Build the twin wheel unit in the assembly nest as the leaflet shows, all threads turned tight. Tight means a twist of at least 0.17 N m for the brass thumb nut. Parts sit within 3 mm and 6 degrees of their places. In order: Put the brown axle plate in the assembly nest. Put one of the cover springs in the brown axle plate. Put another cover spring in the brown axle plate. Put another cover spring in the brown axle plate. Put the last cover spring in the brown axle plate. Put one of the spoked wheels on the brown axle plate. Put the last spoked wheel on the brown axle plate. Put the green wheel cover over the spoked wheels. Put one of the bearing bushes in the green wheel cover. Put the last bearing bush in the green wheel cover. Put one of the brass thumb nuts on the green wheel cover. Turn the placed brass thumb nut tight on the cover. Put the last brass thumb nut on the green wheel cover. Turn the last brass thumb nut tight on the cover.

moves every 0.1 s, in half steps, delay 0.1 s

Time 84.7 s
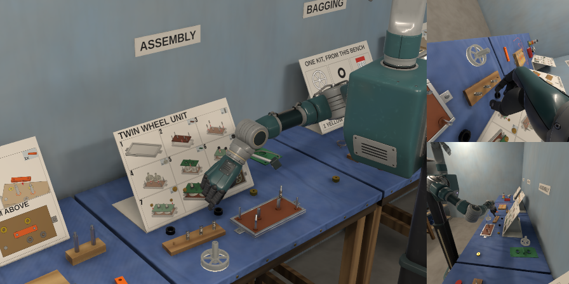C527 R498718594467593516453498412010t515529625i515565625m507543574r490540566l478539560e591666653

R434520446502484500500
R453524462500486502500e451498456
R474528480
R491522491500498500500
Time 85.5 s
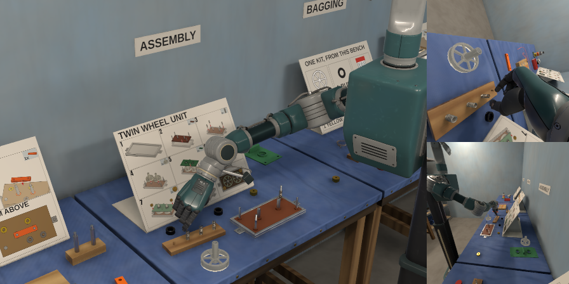C527 R482725581465593512465499406010t515529625i515565625m507543574r490540566l478539560e575666639

R500508498
R502522498
R502528498
R500524498
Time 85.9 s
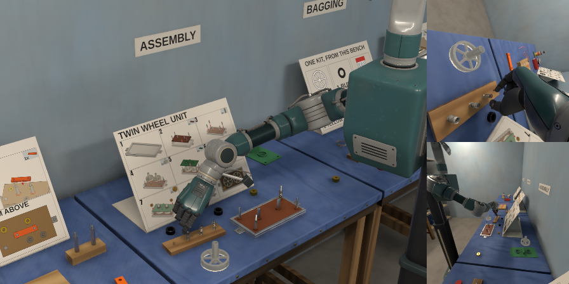C527 R482729581465593512465499406010t515529625i515565625m507543574r490540566l478539560e575667638

R500518498
R502514498
R502508498t500506499i500496500
hold
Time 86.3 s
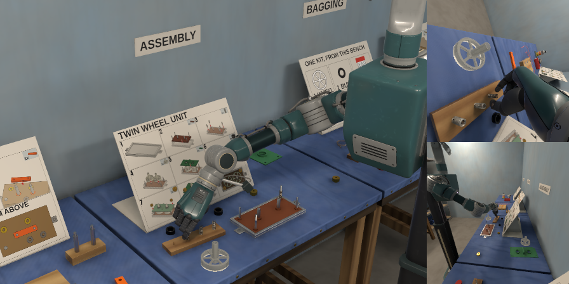C527 R482732581465593512465499406010t515529625i515565625m507543574r490540566l478539560e575669636

R500500498t500506500i500496500
Rt500504500i500496500
Rt500503500i500496500
Rt500504500i501495500
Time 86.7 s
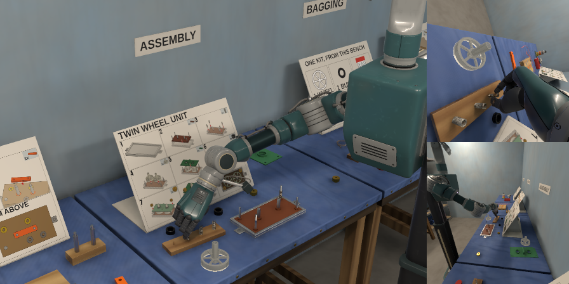C527 R482733581465593512465499406001t515535624i516560625m507543574r490540566l478539560e575669636

Rt500501499i500498499
Rt501504499i501496499m500500499r500500498l501500498
Rm500500497r500500497
Rt501506499i501496499l501500497
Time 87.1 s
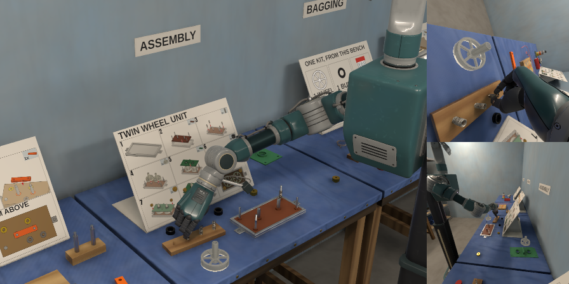C527 R482733581465593512465499406000t515536624i516558625m507543573r490540565l479539559e575669636

Rm500500497r500500497
Rm500500497r500501498l500500498
Rr500501498
hold
R500496498
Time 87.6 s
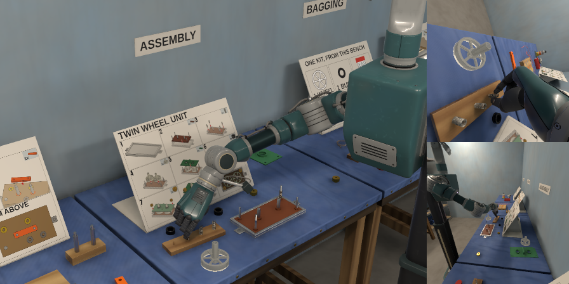C527 R482733581465593512465499406000t515536625i516558625m507544569r490541562l479539556e575669636

R500490498
R502484498l500501499
R502478498
R500470500
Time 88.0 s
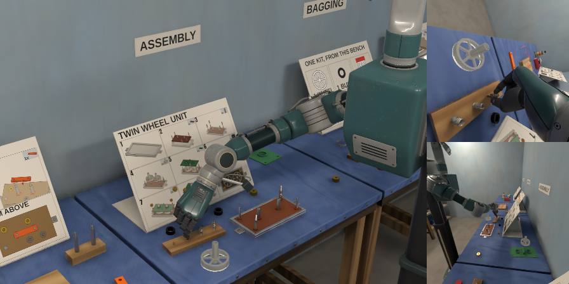C527 R482731581465593512465499406000t515537625i516558626m507543569r490541561l479540556e575669637

R504462500
R514454505
R532452521
R561458541
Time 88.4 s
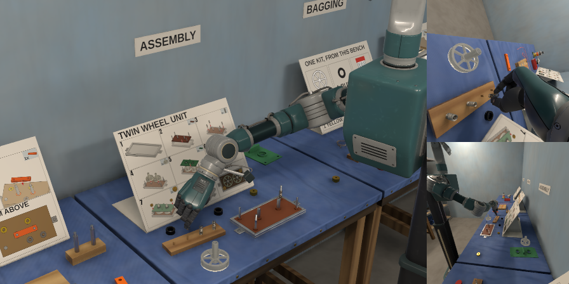C527 R483723582465593512465499406000t515537625i516558626m507543569r490541561l479540555e576666640

R582466555498500500500e573482570
R589476561e585482569
R591488562e591486560
R591498560498498500500e596488550
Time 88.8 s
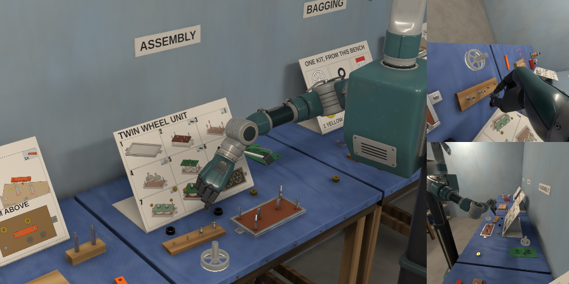C527 R498715593465593511465498406000t515537625i516558626m507543569r490541561l479540555e590662654

R582508553e589490537
R567520544e574494524
R546528528e551500512
R525532514e526506502
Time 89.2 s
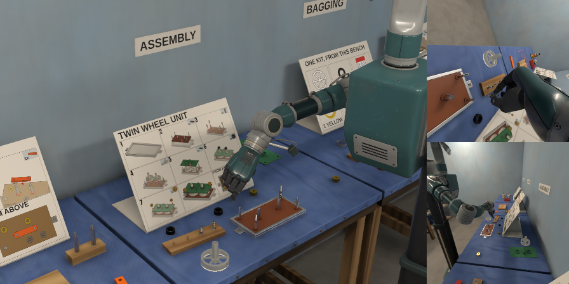C527 R517718607464593510466497406000t515537625i516558626m507543569r490541561l479540555e612660664

R508524503
R502512498
hold
hold
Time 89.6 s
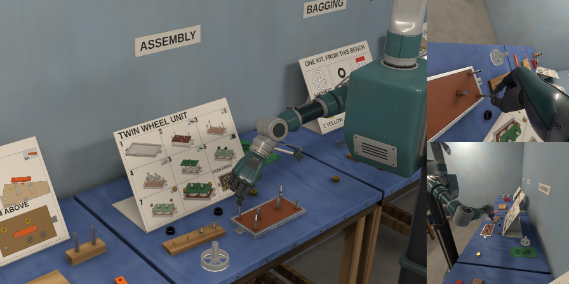C527 R519722608464593510466497406000t515537625i516558626m507543569r490541561l479540555e613661663

R498500496
R496502496
R496506496
R500508496
R500508496
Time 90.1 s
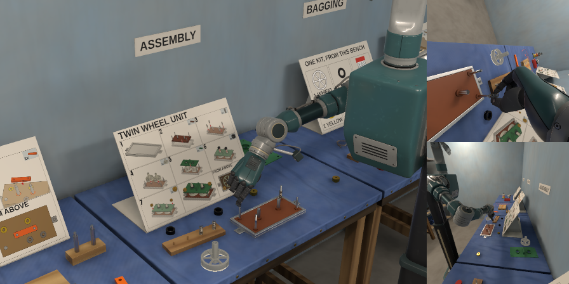C527 R518722608464593510466497406000t515537625i516558626m507543569r490541561l479540555e612661663

R500508498
R502510498
R502512498
R500514498
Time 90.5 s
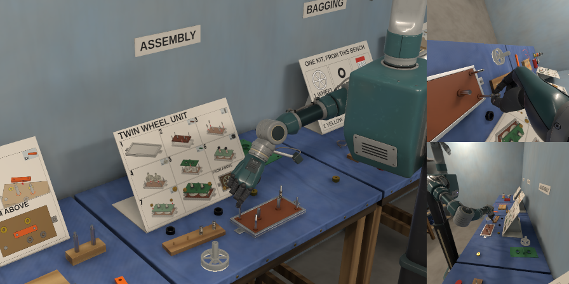C527 R518724608464593510466497406000t515537625i516558626m507543569r490541561l479540555e612662662

R500518496
R500520496
R500524496t502505498i500496499
R498522496
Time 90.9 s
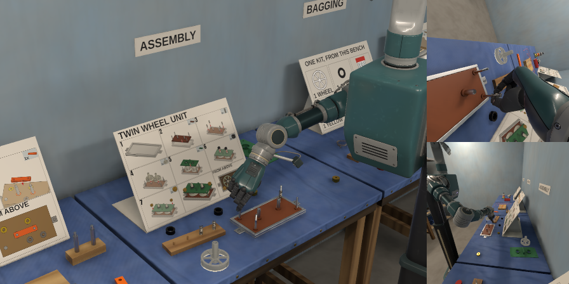C527 R519728608465593510466497406000t515536625i516558625m507543569r490541561l479540555e612664662

R498518496
R500510496
hold
hold
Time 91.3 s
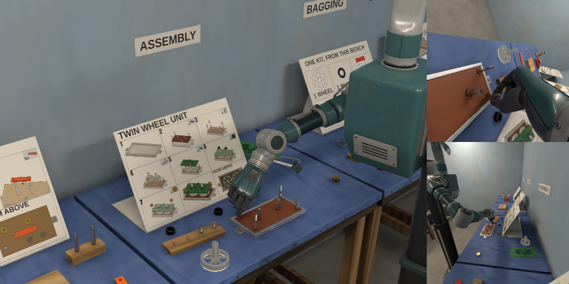C527 R519732608465593510466497406000t516536624i516557625m507543568r490541561l479540555e612666660

Rt500504499i500498499
Rt500502500i500499500
Rt500499500i500501500
Rt500499500i500502500
Rt500498500i500502500
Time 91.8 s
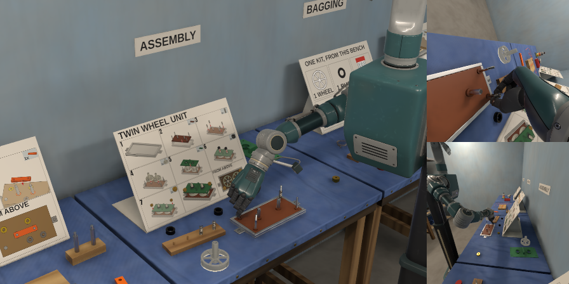C527 R519732608464593510466497406001t516534625i516557625m507543568r490541561l479540555e612666660

R500498498t500498500i499503500
Rt500495499i499506500m500500501r500500501l500500501
Rm500500502r500500502l500500502
hold
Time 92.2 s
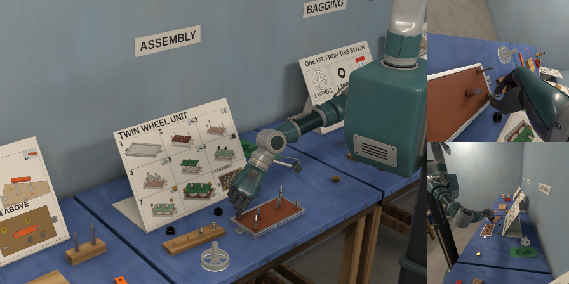C527 R518732608464593510466497406005t516532625i516561625m507543569r490541561l478540555e612665660

Rt499499500m500500502r500500502l500500502
Rm499500502r500500502
R500494498m499500502l500500501
R500484498m500500502r500500502l500500501
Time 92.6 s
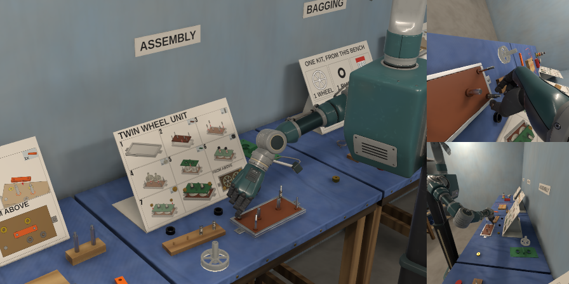C527 R519731608464593510466497406010t515529624i515564625m506543572r490541564l478540558e612665661

R498470498m500500502
R496458496m500500502r500499501
R489450489500502500500r500499501l501499501
R474450478500506500500
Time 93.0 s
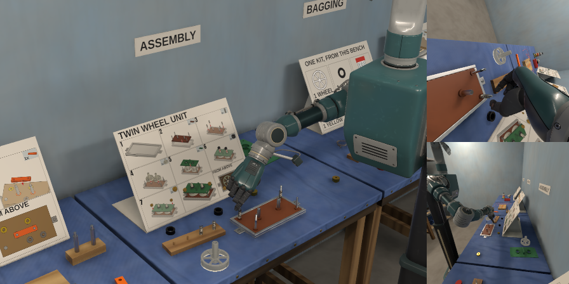C527 R517723607464593510465497406010t515529624i515565625m506543574r490540566l478540559e611662662

R445462457500510500500
R420476441502514498500e414508469
R411494433502514498500e405514456
R417506435502514500500
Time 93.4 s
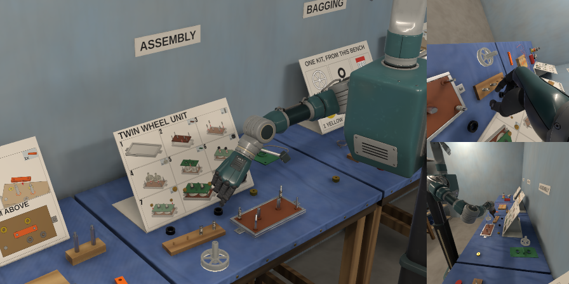C527 R505717598466593513458498409010t515529624i515565625m506543574r490540566l479539559e601663659

R434520448502514500500
R451530460502512500500
R472534476
R489530489
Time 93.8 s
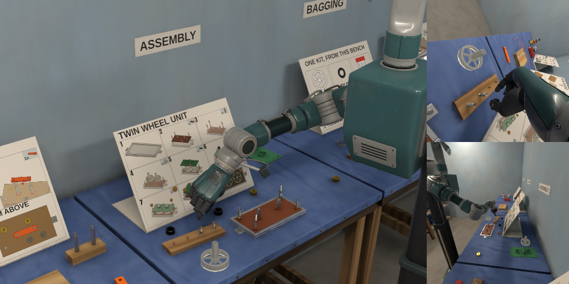C527 R491723588469593517450499413010t515529624i515565625m506543574r490540566l479539559e585669646

R498516498
R500506498
R500500496500502500500
hold
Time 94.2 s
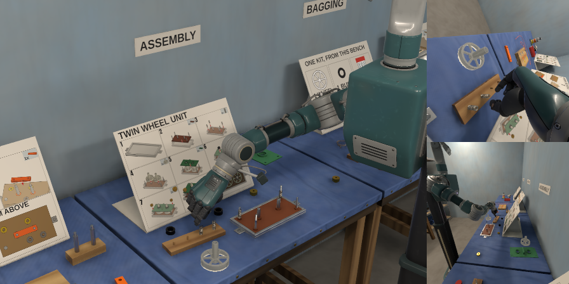C527 R491725588468593517450499413010t515529624i515565625m506543574r490540566l479539559e585670645

hold
R496514496
R495530494
R496530494
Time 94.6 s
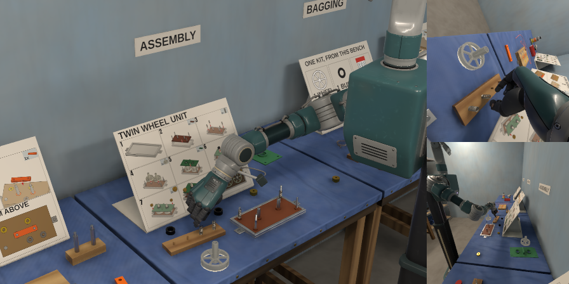C527 R490727587469593517449499414010t515529624i515565625m506543574r490540566l479539559e584670644

R498520496
R500514498
R502512498t500502500i500498500
Rt500504500i500496500
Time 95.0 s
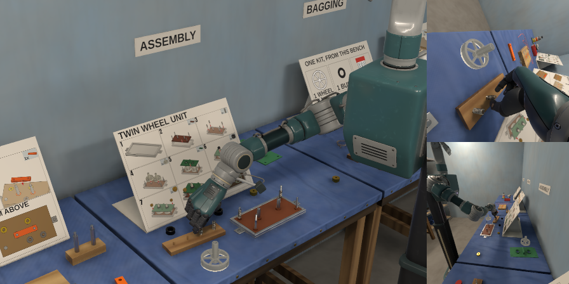C527 R490732587469593517449499414010t515529624i515565625m506543574r490540566l479539559e584672642

Rt500504500i500496500
R500500498t500504500i501495500
Rt500504500i501495500
Rt500499500i501495500
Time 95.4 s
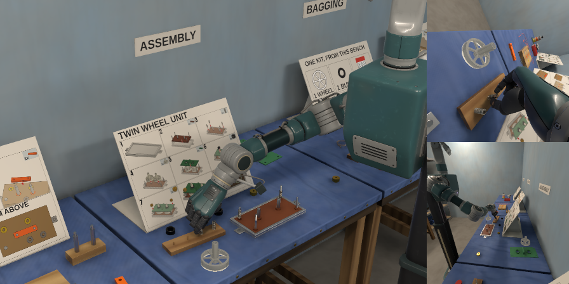C527 R490732587469593517449499414004t515533624i516560625m506543574r490540566l479539559e584672642

Ri500495500
Ri500495500
Ri500495500
Rt500503500i500498499
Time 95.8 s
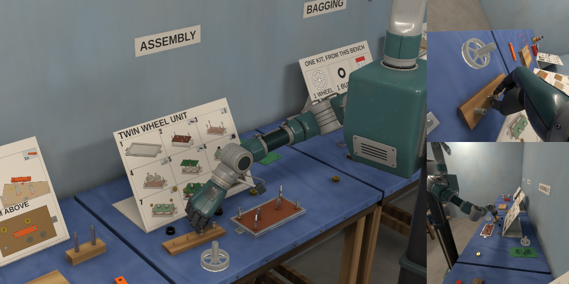C527 R490732587469593517449499414003t515531624i516555626m506543574r490540566l479539559e584672642

Rt501506499i501497498m500500498r500501498l500500498
Ri501497498m500500497r500500497
Rt501509498i501496498m500500497l500500497
Rm500500497r500500497
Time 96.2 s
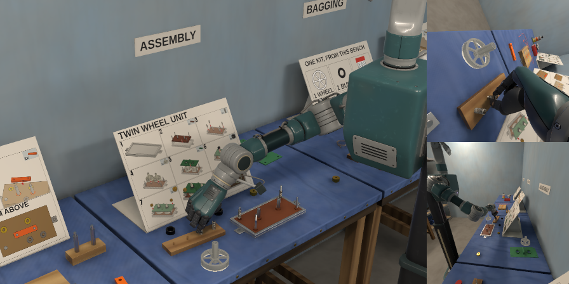C527 R490732587469593517449499414002t515531625i517552626m506543572r490540564l479539558e584672642

Ri500497499m500500497l500501498
hold
R500496498r499501499
R500492498
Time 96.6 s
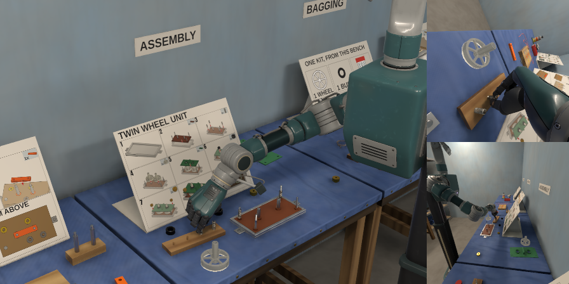C527 R490732587469593517449499414001t515531625i517552626m506543569r490540562l479540555e584672642

R500488498
R500482498
R500474498
R502466498
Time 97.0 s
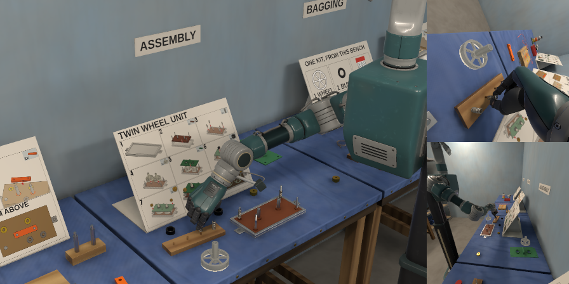C527 R490729587469593517449499414001t515531625i517552626m506543569r490541561l478540555e584672643

R514460505
R531454513
R564458525500504500500
R591466540500506500500
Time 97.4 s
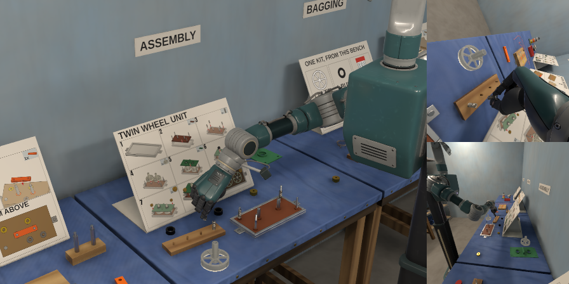C527 R495720589468593518449499414001t515531625i517552626m506543569r490541561l478540555e587669647

R607478547500508500500
R608484549498508500500
R610490549498506500500
R610494549500506500500e617468538
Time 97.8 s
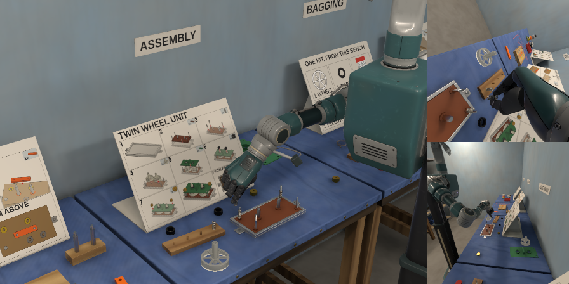C527 R520715602469593519444498417001t515531625i517552626m506543569r490541561l478540555e614666661

R612496549500508500500
R614498549500508498500
R611502547500508498500
R603506544500508500500
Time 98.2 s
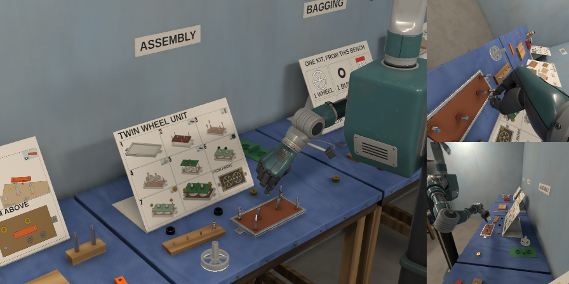C527 R542715612469593520440498420001t515531625i517552626m506543569r490541561l478540555e634659665

R589516539500506500500
R574522532500506498500
R547526520
R523528508
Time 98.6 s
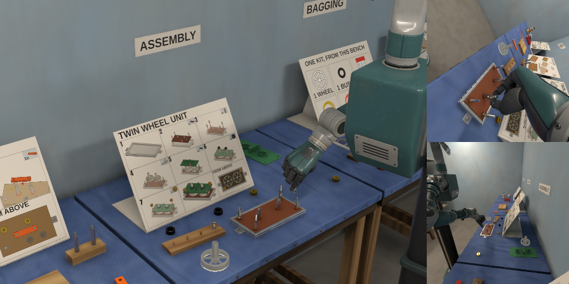C527 R560719621471593522436498423001t515531625i517552626m506543569r490541561l478540555e656649665

R508518501500500500500
R502506498
hold
hold
R502500496
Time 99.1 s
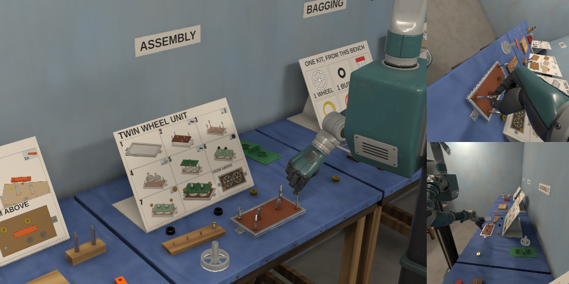C527 R561722622470593522436497423001t515531625i516552626m506543569r490541561l478540555e658649664

R504502496
R502506498
R500508498
R500508496
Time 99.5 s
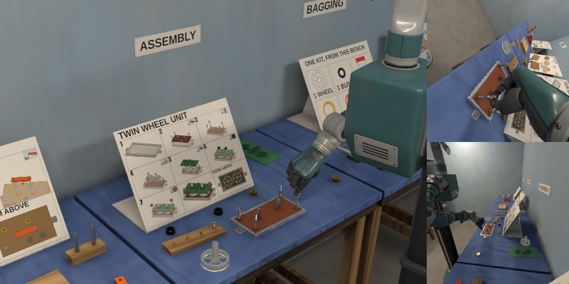C527 R562723622471593522436498423001t515531625i516552626m506543569r490541561l478540555e659649664

R500510496
R500512496
R500512498
R500512498
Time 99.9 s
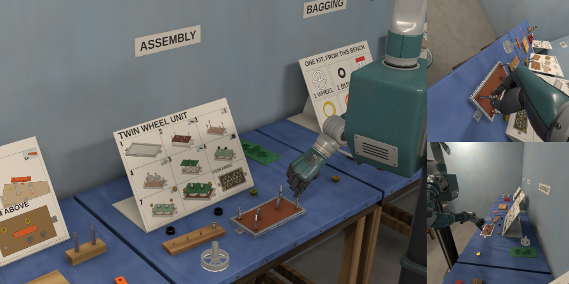C527 R562725621471593522436498423001t515532625i516552626m506543569r490541561l478540555e658650663

R500516496
R500520496
R502522498
R502522496
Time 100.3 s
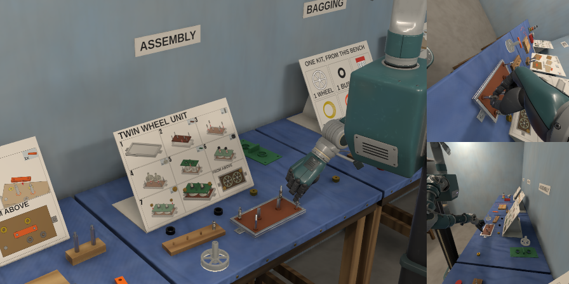C527 R562729622471593522436497423001t515532625i516552626m506543569r490541561l478540555e658651663

R500518496
R500510498
hold
hold
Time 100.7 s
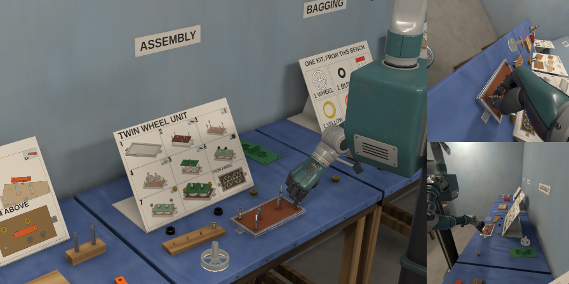C527 R562732622471593522436497423001t515532625i516553626m506543569r490541561l478540555e657653662

hold
Rt501504499i500498499
R500498496t500499500i500501500
hold
Rt500499500i500502501
R500498498t500498500i499503501
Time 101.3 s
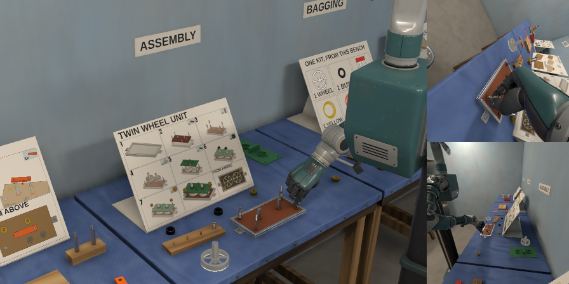C527 R562732621471593522436497423003t514530625i517553626m506543569r490541561l478540555e657653662

Rt500498500i499505501
Rt500493500i498514499m500500502r500500502l500500501
Rt501496500i499511499m500500504l500500502
Rt500499500i499508499m500499503r500499503
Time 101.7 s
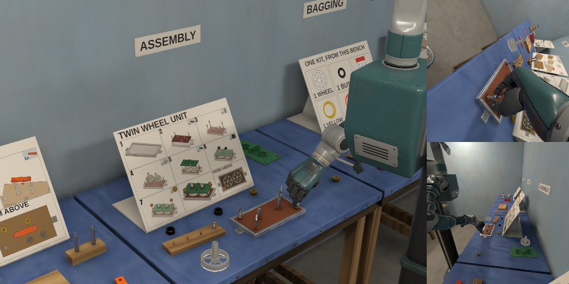C527 R562732622471593522436497423011t514526625i515560626m506543570r490541562l478540556e657653662

Rt501503500i500502500m500500502r500500502l500500502
R500496496t500504500m500500502r500500502
R500490496r500500502
R500478498
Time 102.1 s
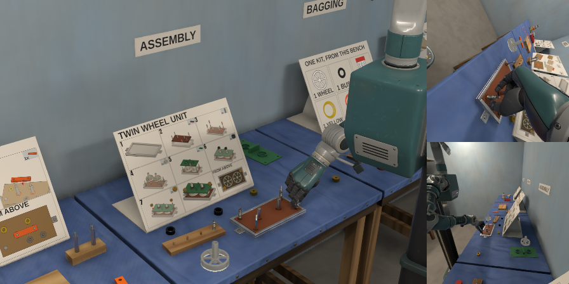C527 R562731621471593522436497423011t515528625i515565626m506543573r490541565l478540558e657653662

R500464498l501499501
R489454493
R469450483
R440456471
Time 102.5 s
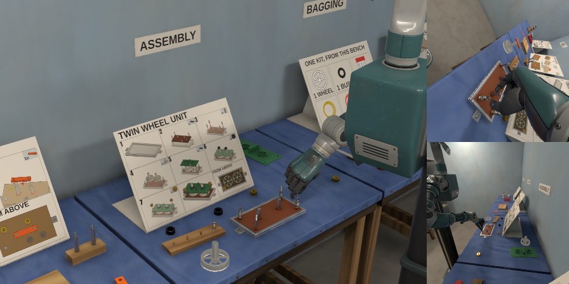C527 R560723621471593522436497423010t515529625i515565626m506543574r490540566l479539559e658650663

R409470460
R390482451e385556503
R384490446
R386496447500502498500
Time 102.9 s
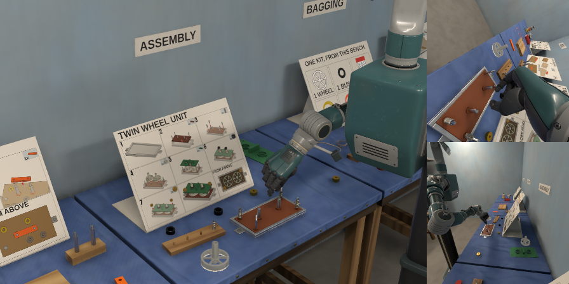C527 R540717612471593521436498423010t515529625i515565626m506543574r490540566l479539559e640659664

R388500447
R390504449502500500500
R392508449
R399514454
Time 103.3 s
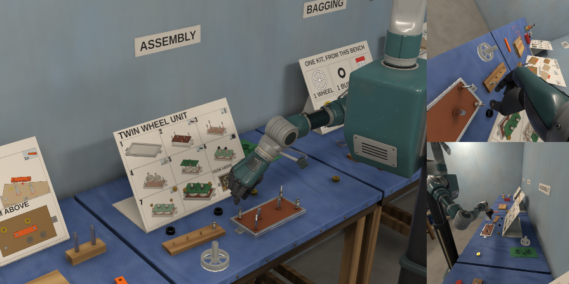C527 R516718601472594522435499424010t515529625i515565626m506543574r490540566l479539559e613669658

R415522459500500500500
R440528471
R467532483
R489526493
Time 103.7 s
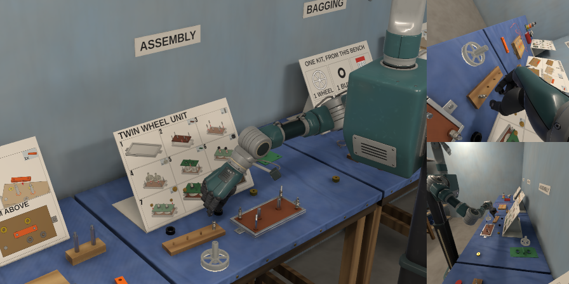C527 R500723593473594521435499424010t515529625i515565626m506543574r490540566l479539559e595673649

R496512496
hold
R500502498
hold
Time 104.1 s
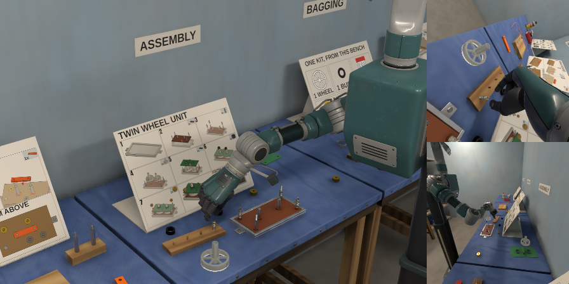C527 R499725593473594521435499424010t515529625i515565626m506543574r490540566l479539559e594674647

R500508498
R500522496
R500530496
R500526496
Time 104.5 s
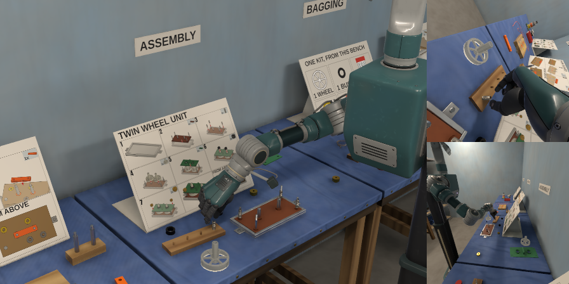C527 R499729593473594521435499424010t515529625i515565626m506543574r490540566l479539559e594675646

R500518498
R500512498
R500508498t500507500i500494500
hold
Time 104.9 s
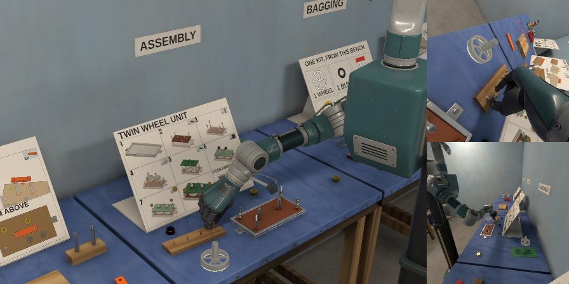C527 R499732593473594521435498424010t515529625i515565626m506543574r490540566l479539559e595677645

Rt500507500i500493500
Rt500500499i501493499
Rt500499499i501494500
Ri501494500
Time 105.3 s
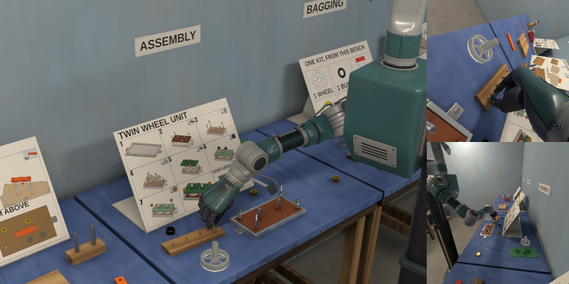C527 R499733593473594521435498424001t515534625i516556626m506543574r490540566l479539559e595677645

Ri500495500
Rt501506499i501495498m500500499r500500499
Rt501507499m500500497r500500497l500500498
Rt501508499
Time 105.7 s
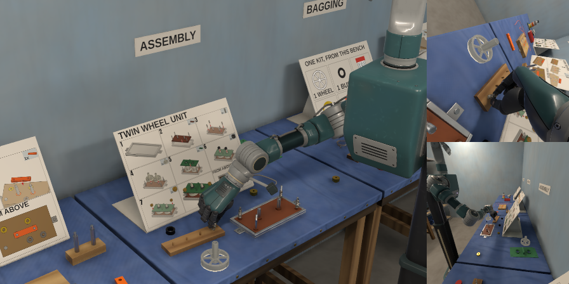C527 R498733593473594521435498424000t515534624i517552626m506543573r490540566l479539559e595677645

Rt500504499i500498499m500500497r500500497l501500497
Rm500500497r500501498l501501498
Rt500500501i500501501m500500503r500500503l500500503
Rt500494501i499511501r500500502l500500502
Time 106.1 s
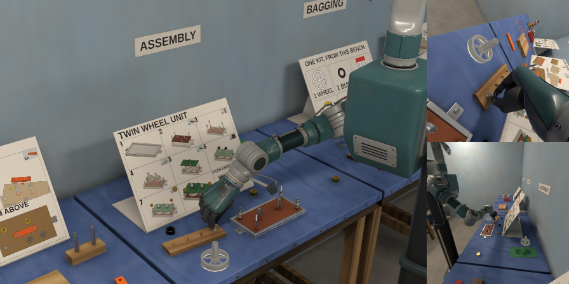C527 R499733593473594521435498424000t515538624i517551625m506543570r490540562l479540556e595677645

Rt500491501i498514501r500500502
Rt500492500r500500501l500500501
Ri499506500
hold
